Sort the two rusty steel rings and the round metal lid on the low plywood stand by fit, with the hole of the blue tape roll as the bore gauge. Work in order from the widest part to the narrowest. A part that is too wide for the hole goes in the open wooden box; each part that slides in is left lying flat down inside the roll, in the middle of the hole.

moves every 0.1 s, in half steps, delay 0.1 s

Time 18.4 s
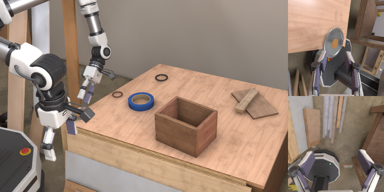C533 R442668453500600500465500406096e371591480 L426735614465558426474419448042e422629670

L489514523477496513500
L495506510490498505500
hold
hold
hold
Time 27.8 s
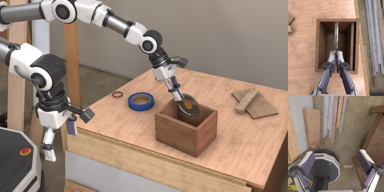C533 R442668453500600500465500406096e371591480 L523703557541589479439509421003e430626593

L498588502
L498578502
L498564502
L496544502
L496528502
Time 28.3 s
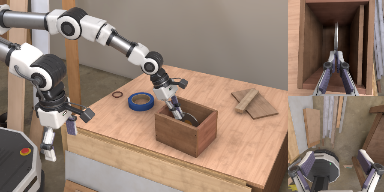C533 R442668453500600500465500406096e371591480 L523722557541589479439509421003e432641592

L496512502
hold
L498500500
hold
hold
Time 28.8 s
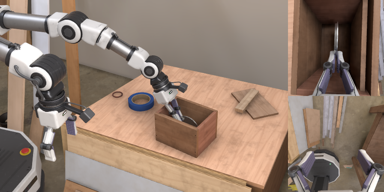C533 R442668453500600500465500406096e371591480 L523725557541589479439509421003e432645592

L496500502
hold
hold
hold
L496500502500500500510
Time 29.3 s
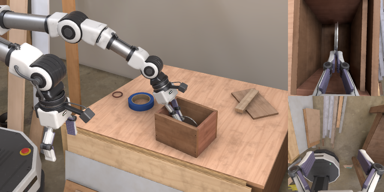C533 R442668453500600500465500406096e371591480 L523725557541589479439510421003e432645592

L496500502500500500506
hold
hold
L496488502
L492474503
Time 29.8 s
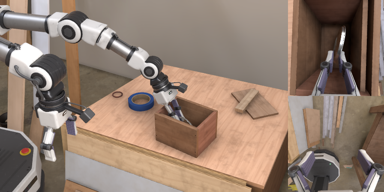C533 R442668453500600500465500406096e371591480 L523725557541589479439510421012e432644592

L490460505
L488452505
L490442505
L492426505
L493428524500494502497
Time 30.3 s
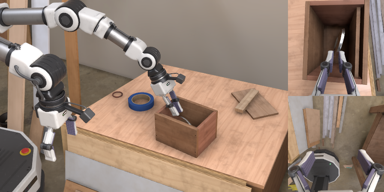C533 R442668453500600500465500406096e371591480 L521715558541589479439510421012e431633593

L491450552500484506500
L489476583499474510500
L487492605497468512500
L485500617497464510500
L482510619499466510500
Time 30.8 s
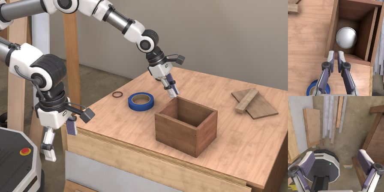C533 R442668453500600500465500406096e371591480 L519706575539591485454505412008e430620601

L485518617501468510500
L485526617499470510500
L485530617499472510500
L485534617499472510500
L485534615501474508500
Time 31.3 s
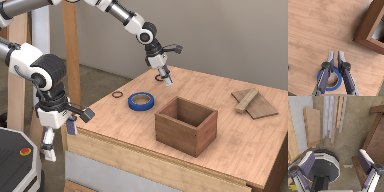C533 R442668453500600500465500406096e371591480 L515713607534594494480501402008e432617621

L485534613501474508500
L485534615501474508500
L485534615499474508500
L485534615499474508500
L485534615499474508500
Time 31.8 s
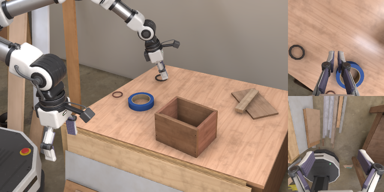C533 R442668453500600500465500406096e371591480 L512721632529596499499499400008e433621634

L485532613501474508500
L483534615501474508500
L485530609502476506500
L486528599500478506500
L489520575502482504500
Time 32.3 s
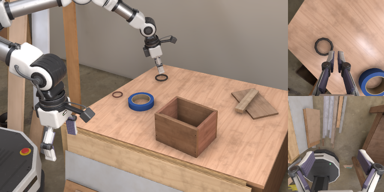C533 R442668453500600500465500406096e371591480 L509730659522597504520499402008e432630648

L494510540
hold
hold
L498496498500500500500
hold
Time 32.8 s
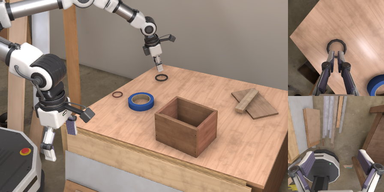C533 R442668453500600500465500406096e371591480 L508732667520598505526500403008e432635652

hold
L502516500
L506534500
L506540500
L504534500
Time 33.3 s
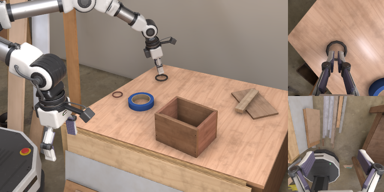C533 R442668453500600500465500406096e371591480 L509736667520598505526500403008e433639650

L500526500
L494520498500500500500
L477510485498502508500
L458502471495504518500
L444500460495504524500
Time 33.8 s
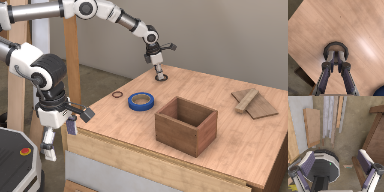C533 R442668453500600500465500406096e371591480 L507742665517599504525500403008e433646649

L442500460495504524500
L456502469495502520500
L467502480497502514500
L483502489498502508500
hold
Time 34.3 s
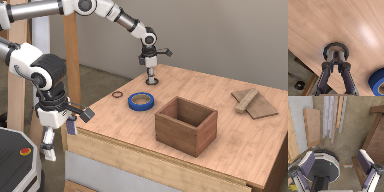C533 R442668453500600500465500406096e371591480 L497743658501600500522500402008e434641647

L496500500500500502500
hold
hold
L496500500500500500517
hold
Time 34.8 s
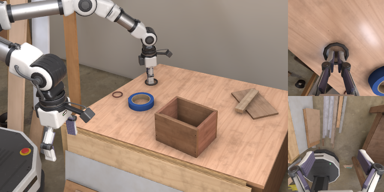C533 R442668453500600500465500406096e371591480 L497743658500600500522500402008e434642647

hold
hold
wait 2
L498496500
L498490500
L498478494
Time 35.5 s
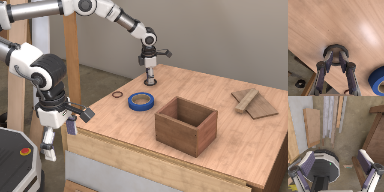C533 R442668453500600500465500406096e371591480 L497743658500600500522500402023e434641647

L495464484
L489460459
L481464425
L476470398
L473472386
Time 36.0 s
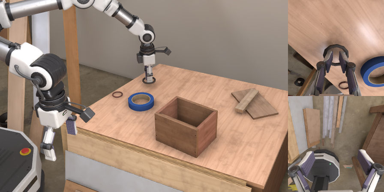C533 R442667453500600500465500406096e371591480 L495736650500600500522500402023e433632645

L471474382
L469480380
L473488390
L478494410
L486498441
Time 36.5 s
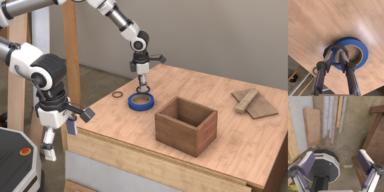C533 R442668453500600500465500406096e371591480 L488732620500600501522501402023e433620627

L492498469
hold
hold
hold
L498512502
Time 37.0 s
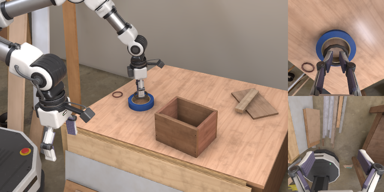C533 R442668453500600500465500406096e371591480 L487732615500600500522500402023e433620624

L498530504
L498542504
L498542502
L498534500
L498524498
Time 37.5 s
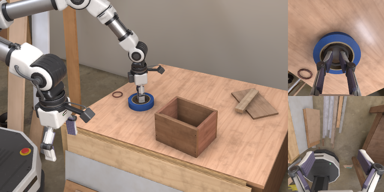C533 R442668453500600500465500406096e371591480 L487740615500600500522500402023e435625623

hold
hold
hold
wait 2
L498498500500498500490
L498498500500498500490
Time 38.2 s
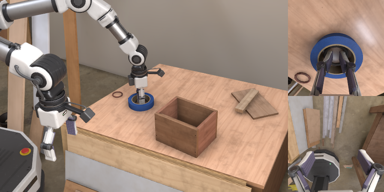C533 R442668453500600500465500406096e371591480 L487742615500600500522500402022e435628622

L498498500500500500490
L498498500500500498493
hold
L498496500500500500500
L500488500
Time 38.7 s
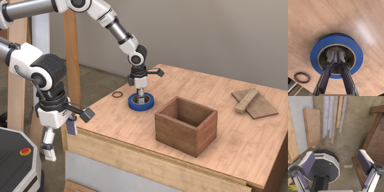C533 R442668453500600500465500406096e371591480 L487743615500600500523500403006e435628623

L500472500
L490454507500502500494
L475442516
L454450533500506500500
L431470550500510500500
